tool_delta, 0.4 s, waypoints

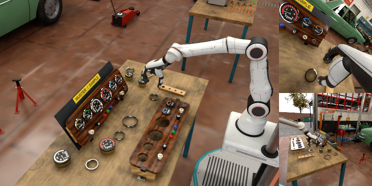R 116 1018 1381, 2 100 -1, -81 2 58, 72, tips 21 20 177, 33 113 178, 9 113 178, -14 57 94, -30 56 85. Base. Camera 1114, 2 62 78, 100 -3 0

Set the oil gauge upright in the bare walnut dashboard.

R458605509498500525501t500500500i500500500m500500500r500500500l500500500 B500500500
